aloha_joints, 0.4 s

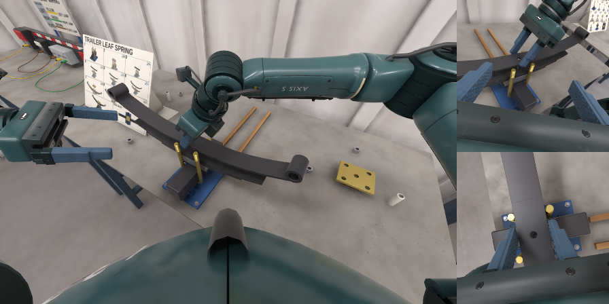R joints 95 15 -92 103 -101 63 33, 441 95 170, 26 42 -87, 85 -52 0, 44. L joints 6 43 25 126 -69 85 -33, 362 231 257, 30 -89 -34, -94 -33 4, 110. Torso joints 406. Base. Head 0 48. Camera 109 0 482, 67 0 -74, 0 -100 0
[0.103, 0.744, 0.444, 2.204, -1.202, 1.491, -0.572, 1.00, 1.660, 0.270, -1.603, 1.796, -1.759, 1.093, 0.575, 0.40, 0.406, 0.000, 0.000, 0.000, -0.001, 0.839]

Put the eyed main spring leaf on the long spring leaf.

[0.100, 0.743, 0.447, 2.207, -1.202, 1.492, -0.572, 1.00, 1.633, 0.275, -1.624, 1.808, -1.800, 1.071, 0.590, 0.31, 0.407, 0.000, 0.000, 0.000, -0.002, 0.836]
